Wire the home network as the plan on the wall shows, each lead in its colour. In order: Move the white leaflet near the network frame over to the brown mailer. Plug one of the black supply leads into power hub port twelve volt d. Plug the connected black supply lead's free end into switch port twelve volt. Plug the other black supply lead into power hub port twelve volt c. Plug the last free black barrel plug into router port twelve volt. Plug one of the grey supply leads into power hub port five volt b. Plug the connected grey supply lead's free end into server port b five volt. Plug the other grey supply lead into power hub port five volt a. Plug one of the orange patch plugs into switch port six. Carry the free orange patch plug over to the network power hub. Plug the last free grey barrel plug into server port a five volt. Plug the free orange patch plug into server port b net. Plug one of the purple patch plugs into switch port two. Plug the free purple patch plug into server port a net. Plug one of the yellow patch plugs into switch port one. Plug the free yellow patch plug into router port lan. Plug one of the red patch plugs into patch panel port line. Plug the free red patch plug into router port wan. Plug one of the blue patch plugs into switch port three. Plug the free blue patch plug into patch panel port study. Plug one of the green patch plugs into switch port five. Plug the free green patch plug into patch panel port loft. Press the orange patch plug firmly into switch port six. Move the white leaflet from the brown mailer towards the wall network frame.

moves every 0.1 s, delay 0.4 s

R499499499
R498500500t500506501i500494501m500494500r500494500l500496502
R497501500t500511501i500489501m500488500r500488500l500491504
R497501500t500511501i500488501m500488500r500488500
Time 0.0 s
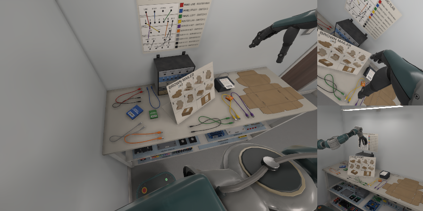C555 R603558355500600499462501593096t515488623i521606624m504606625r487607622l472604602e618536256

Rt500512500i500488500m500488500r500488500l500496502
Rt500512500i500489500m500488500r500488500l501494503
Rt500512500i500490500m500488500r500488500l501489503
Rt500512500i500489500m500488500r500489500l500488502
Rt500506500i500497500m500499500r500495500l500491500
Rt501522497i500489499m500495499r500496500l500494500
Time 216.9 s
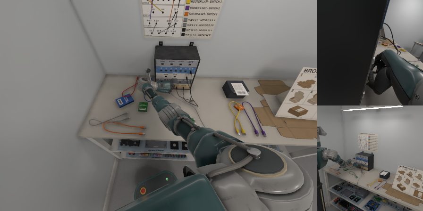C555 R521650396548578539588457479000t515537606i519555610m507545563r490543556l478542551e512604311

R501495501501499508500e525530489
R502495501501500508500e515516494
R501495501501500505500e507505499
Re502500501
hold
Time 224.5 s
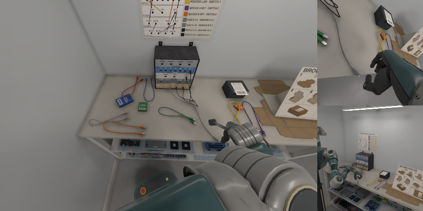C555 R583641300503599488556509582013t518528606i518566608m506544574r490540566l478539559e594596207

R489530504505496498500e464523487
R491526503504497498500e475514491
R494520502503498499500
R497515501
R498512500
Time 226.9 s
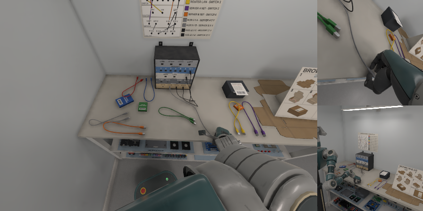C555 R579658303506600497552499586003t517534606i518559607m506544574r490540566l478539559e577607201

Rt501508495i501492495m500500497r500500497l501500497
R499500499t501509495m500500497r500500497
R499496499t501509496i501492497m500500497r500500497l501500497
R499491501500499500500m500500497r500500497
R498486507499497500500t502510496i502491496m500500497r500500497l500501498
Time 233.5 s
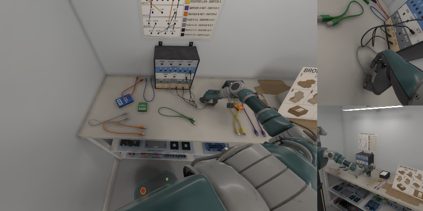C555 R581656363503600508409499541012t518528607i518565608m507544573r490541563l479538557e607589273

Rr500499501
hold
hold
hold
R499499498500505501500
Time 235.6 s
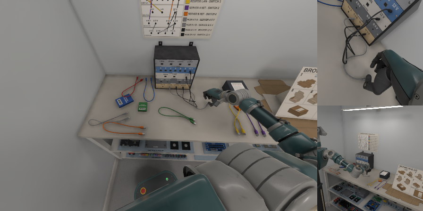C555 R578646361497599512466488593012t518528607i518565608m507544574r490540566l478539559e612587256

R497498496503520501500
R497498497503520501500
R497499497503519501500
R497499497503519500500
R498499497503519500500
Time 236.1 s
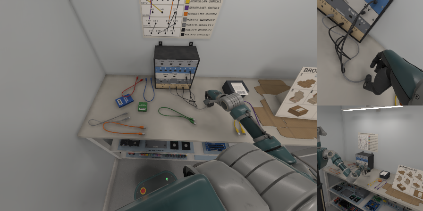C555 R577646360498599517501483599012t518528607i518565608m507544574r490540566l478539559e604602249

R498498497502520501500
R499498497502520503500
R498498497502519505500
R499499497502518506500
R499498498502518506500
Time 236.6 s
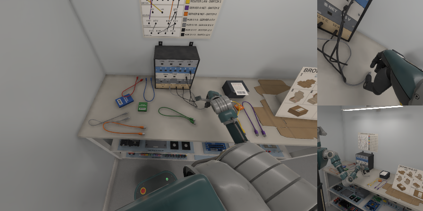C555 R576645359504598522534478591012t518528607i518565608m507544574r490540566l478539559e590617247

R500497498502519506500
R499497498502519506500
R499498497503519505500
R499498497504519505500e479508508
R500498497504519505500
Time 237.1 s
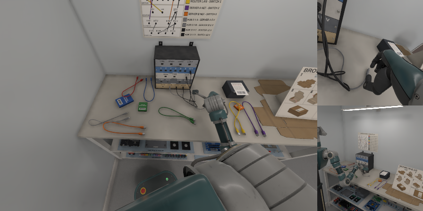C555 R576644358502597524564480574012t518528607i518565608m507544574r490540566l478539559e576626249

R500497497504518505500
R500497497504518504500
R500497497505519504500
R500498497505519504500
R500497497505519504500e485502510
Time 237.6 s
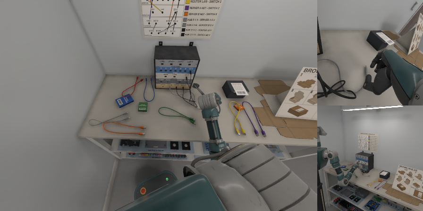C555 R576643358501596529587484547012t518528607i518565608m507544574r490540566l478539559e564631254

R500497497505519503500e497499510
R500497497506519503500
R500498498506518503500e497500511
R499498498506518502500e500499511
R500498498506519501500
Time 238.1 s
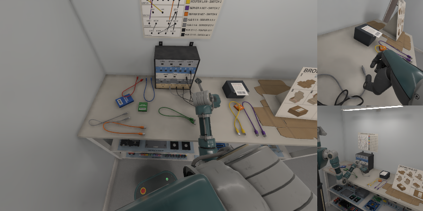C555 R577642357505593537598489514012t518528607i518565608m507544574r490540566l478539559e553634258

R499498498507519501500
R498499497507519501500e484500511
R499499497507519501500
R499499498506518500500
R499500498505515500500
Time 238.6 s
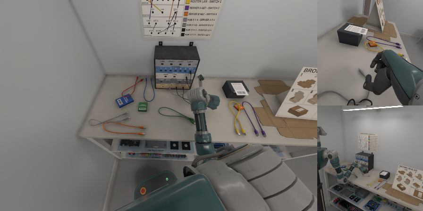C555 R577641357515589543598493480012t518528607i518565608m507544574r490540566l478539559e551634264

R498500498505513500500
R499500498505512499500
R499501499504511499500
R500509498502507500500
R500516498
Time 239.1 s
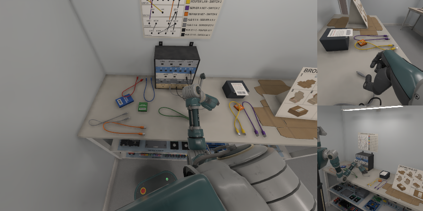C555 R578641356528584546587498451012t518528607i518565608m507544574r490540566l478539559e543634269

R500519498
R500516499
R500509499
hold
hold
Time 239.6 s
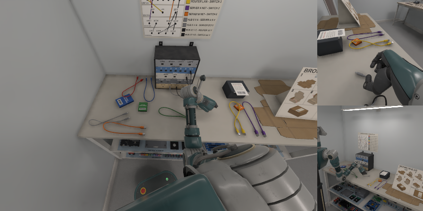C555 R578645356534582546580500440012t518528607i518565608m507544574r490540566l478539559e538633271

hold
R504503504
R509508509499500500500
R514511514498499501500e511496514
R514512516
R511512511499499501500
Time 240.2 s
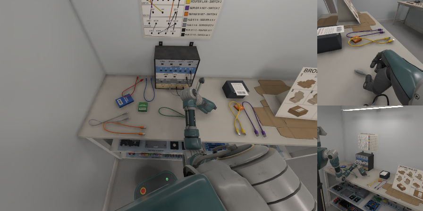C555 R578649356534582546580500441012t518528607i518565608m507544574r490540566l478539559e538634269

R505511505
R501509501
R500507500
R499506499
R500505499
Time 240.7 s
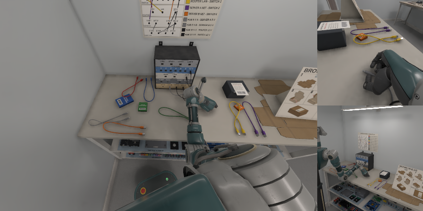C555 R584655362532584544581499441012t518528607i518565608m507544574r490540566l478539559e541632274

hold
R500504498t499500500
Rl501500501
hold
Rt498500501r500501500
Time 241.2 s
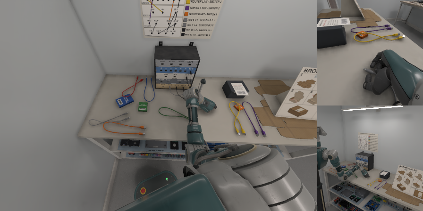C555 R585658363532583544581500442012t518528606i518565608m507544574r490540566l478539559e541632275

R500502498i499501501
R500501498t499503501i500498501
Rt499505500i500495500
R499501498
Ri501495500
Ri500495500
Rt499502500i500495500
Rt500502500i501495500
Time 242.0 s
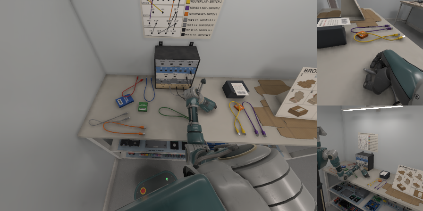C555 R585658363532584544581500442009t518530607i518563608m507544574r490541566l479539560e541632275

Rt500503500i501495500
Rt500499500i500499500
Rt500501499i500498498m500500499r500500499l500500499
R500500499t500504498i501497497m500500497r500500497l500500497
R499495499
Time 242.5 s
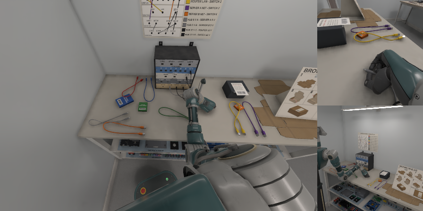C555 R584658363532584544581500442001t518534606i519556608m507544574r490541566l479539560e541632275

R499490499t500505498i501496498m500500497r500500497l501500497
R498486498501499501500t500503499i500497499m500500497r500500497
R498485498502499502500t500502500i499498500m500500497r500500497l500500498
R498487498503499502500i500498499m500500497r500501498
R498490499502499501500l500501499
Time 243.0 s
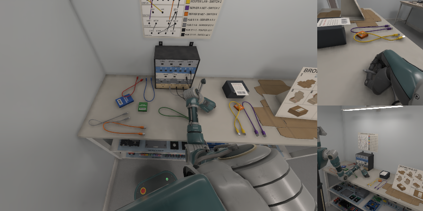C555 R584657363532584544581499442000t518535606i519555607m507544571r490541564l479539558e541632275

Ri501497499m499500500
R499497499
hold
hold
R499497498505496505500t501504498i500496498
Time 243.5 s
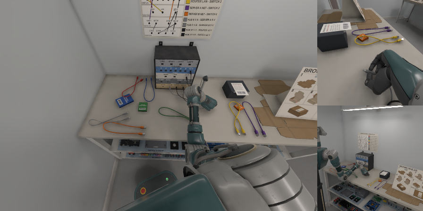C555 R584651363529583547582503443000t517535606i519555608m507544567r490541560l479540555e541632275

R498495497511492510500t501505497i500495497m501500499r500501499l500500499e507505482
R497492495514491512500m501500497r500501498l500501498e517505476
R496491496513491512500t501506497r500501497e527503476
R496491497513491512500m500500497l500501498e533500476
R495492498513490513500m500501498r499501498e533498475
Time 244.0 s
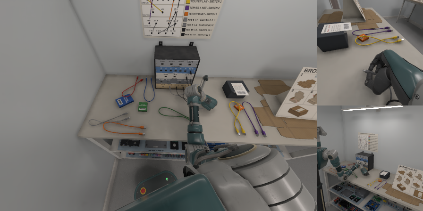C555 R583650363527583549583506445000t518535606i519554608m506544568r490541560l479540554e541632273

R494492498513490513500t501507497i501493496e522499476
R494492498513490513500t501508497l500500499e510500478
R494494499513490512500t501507497e504501479
R494494500513491512500t501506497i501494497m500500499e503500480
R494496500511491513500
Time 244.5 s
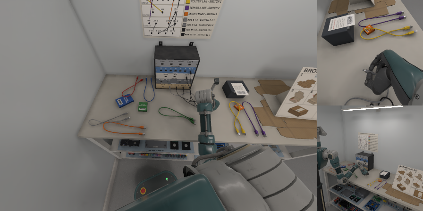C555 R580646362500572570586536463000t518535606i519554608m507544564r490543557l478542552e553634261

R495496501508491515500
R496496502503491516500
R496496504500491517500
R496497504498490518500
R495498504498490518500
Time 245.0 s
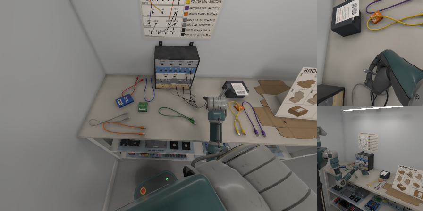C555 R576643363473552581579560488000t518535606i519554609m507545562r490543556l478542551e556634251

R495498504497490518500
R494498505497491518500
R495499506498491518500
R495499506498491518500
R494500506498490517500
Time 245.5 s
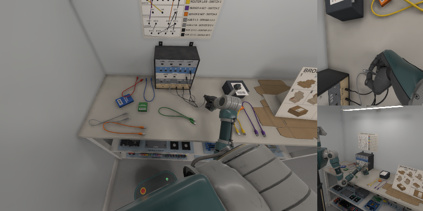C555 R573641365446539575558581500000t518535606i519554609m507545562r490543556l478542551e561632254

R494499506498490517500
R493500506498490518500
R494500506497491518500
R493500506497491517500
R493499506498491517500
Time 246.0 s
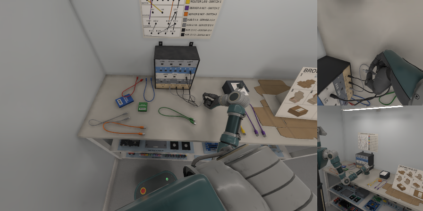C555 R570640368425521563530595503000t518535606i519554609m507545562r490543556l478542551e565630263

R494500504498492514500
R496500503499494511500
R497500501499497506500
hold
hold
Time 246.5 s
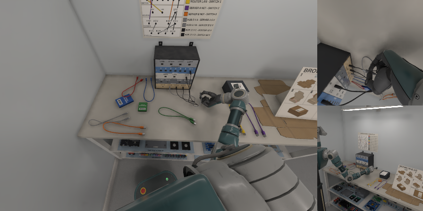C555 R566639371413498549498600501000t518535606i519554609m507545562r490543556l478542551e567626274

hold
hold
hold
hold
R499500499
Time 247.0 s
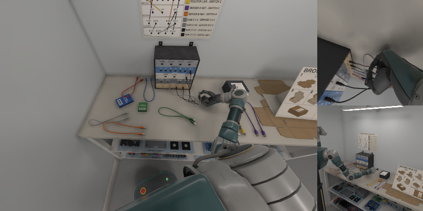C555 R565639372411489544488599500000t518535606i519554609m507545562r490543556l478542551e568624278

hold
hold
hold
R497499505
R495499511
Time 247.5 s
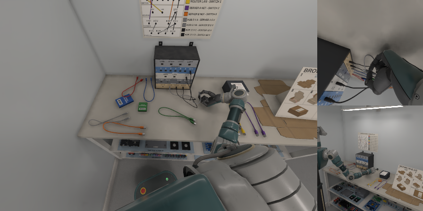C555 R565639372411490544488599499000t518535606i519554609m507545562r490543556l478542551e568624278

R492498517
R489498519499501500500
R485498517
R483499514
R481498510
R480498507499501500500
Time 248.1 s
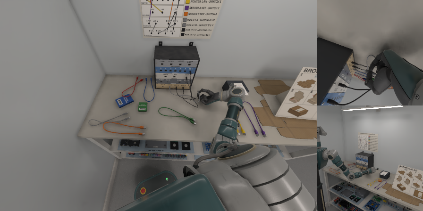C555 R563640376411490544488599499000t518535606i519554609m507545562r490543556l478542551e568623282

R480498506
R481498506
R483497506
R485496506
R489496505
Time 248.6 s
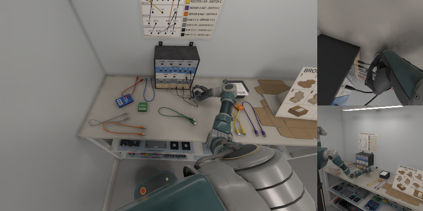C555 R555639384412490546488599498000t518535606i519554609m507545562r490543556l478542551e563622286

R491497503
hold
R498498499
hold
hold
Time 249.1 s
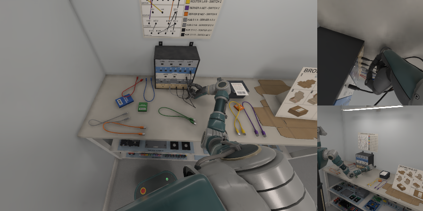C555 R547638387412490546488599498000t518535606i519554609m507545562r490543556l478542551e559623288

R499499502500501500500
R500499506
R500499508501501500500
R500499508
R499499505
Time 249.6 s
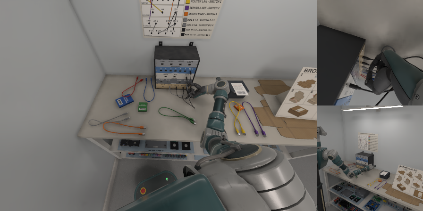C555 R546638388412490546488599498000t518535606i519554609m507545562r490543556l478542551e559623288

R500498504
R500499504499500500500
R500499504498500500500
hold
Rt500506497
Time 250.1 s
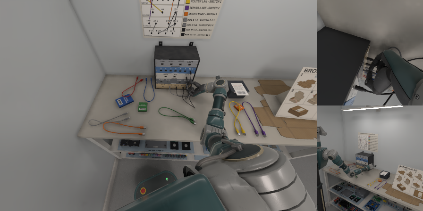C555 R546637392412490547488599499000t518535606i519554609m507545562r490543556l478542551e559621291

R499498500t501507497i502492496
Rt500506497i501493496
R499498500500500501500t501509496i502491495m500500501
R499499501499501507500t502515492i503486490m500500502r500500501l501500501
R499499502498502511500t502517490i503483488m500500501
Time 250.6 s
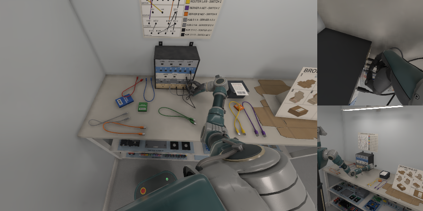C555 R546638393412491547488599497000t518535606i519555609m507545562r490543556l478542551e559619293

R500498503497502503500t503520487i503480485r500500499
R501498504495501491500t504522485i505478483r500500499l500500499
R501497505495500484500t505524484i506476481m500500499
R501498505495500482500t505525483i506475479
R501498506495500482500
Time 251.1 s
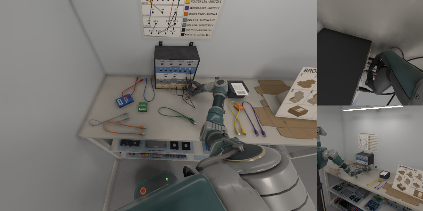C555 R546638394414484549479598495000t516536606i519555609m507545564r490543557l478542552e559619295

R501499506496500482500
R501499507497500482500
R501499506499501484500
R501500507500501496500i507474477
R500501507500500508500
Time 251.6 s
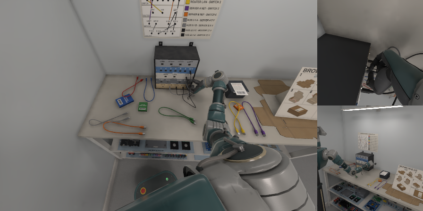C555 R547638396414512549506599486000t514537605i518556610m507545563r490543556l478542551e561617297

R500502507501500516500
R500502506501500517500
R500501504501501511500
hold
hold
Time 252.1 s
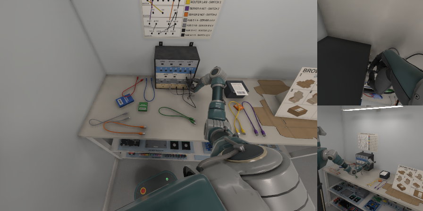C555 R547638397415519548513598484000t512538605i518556611m507545563r490543556l478542551e562616298

R500500503501500501500
R500501502506500505500
R499502500510500509500
R498501499511501509500
R498501498508501506500i506474478
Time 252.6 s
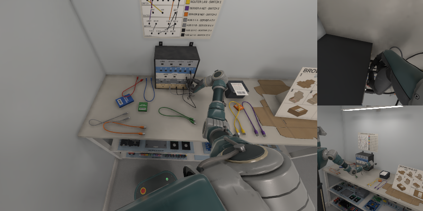C555 R547638397413508549500599485000t513538605i518556611m507545563r490543556l478542551e561616299

R498500498505500503500t506518489i505481484m500500503r500499502l500499501
Rt504505497i501495493m500499506r500498506l501498505
R499499499t503495500i499507497m499499510l500499505
Rt503493501i499509498r500499507l501499506
Rt502492502i499509500m500500505
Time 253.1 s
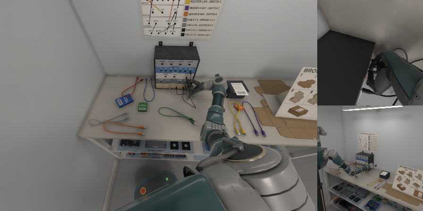C555 R546638396414491550489599498000t514537606i519555610m507545563r490543556l478542551e559619295

Rt500496500i499503500m500500502r500499503l501499503
Rt500498500r500500501
R499499498i500499500
R502500496t500501500
R506500492t500501500
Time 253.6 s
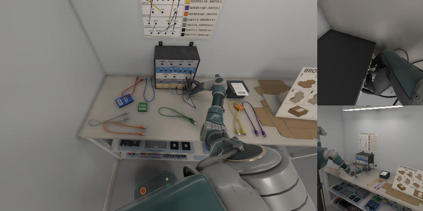C555 R546638396413490549488599499009t517530607i518565608m506543574r490540565l479539558e559619295

R509500488
R509500485
R507500482
R504500480
R502500478
R502499479
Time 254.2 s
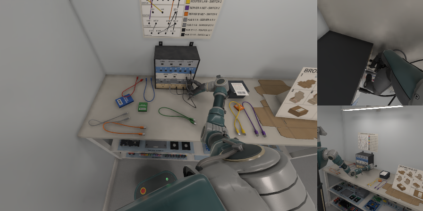C555 R549638394414490549488599499009t517530606i518564608m506543574r490540566l479539559e560620293

R502500482
R501500486
R500500492
hold
hold
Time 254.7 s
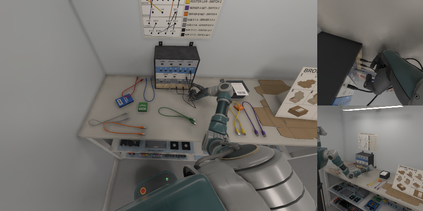C555 R551638385414490549488599499009t517530606i518564608m506543574r490540566l479539559e560624285

hold
hold
R499498498
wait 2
R500499499
hold
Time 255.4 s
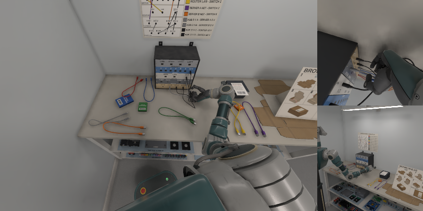C555 R551638381413490549488599499009t517530606i518564608m506543574r490540566l479539559e560626282

hold
R498499504500502500500
R496498509500503500500
R494498514500504500500
R494499516500504500500
R493499517500505500500
R493498516500505499500
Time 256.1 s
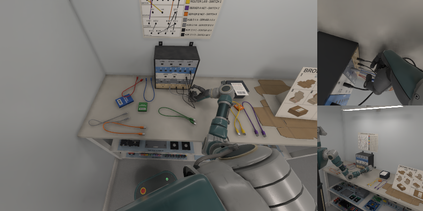C555 R551638383414490551488599499009t517530606i518564608m506543574r490540566l479539559e560626282

R492498513500504499500
R492498510500502500500
R492499506
R493498504
hold
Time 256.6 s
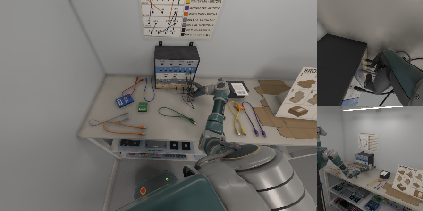C555 R548638391418491557488599500009t517530606i518564608m506543574r490540566l479539559e557624286

hold
hold
Rt500504500i501495500
hold
Rt500504500i500495500
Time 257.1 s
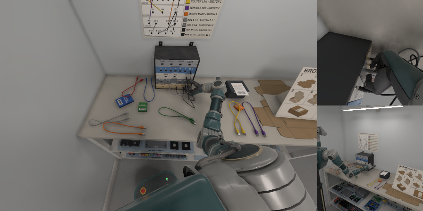C555 R545637394419490558488599500009t517530606i518564608m506543574r490540566l479539559e555623289

Ri500495500
Ri500495500
Rt500502500i501495500
Rt500499500i500499500
Rt501508495i502490494m500500499r500500499l500500499
Rt502518488i504482487m500500497r500500497l500500498
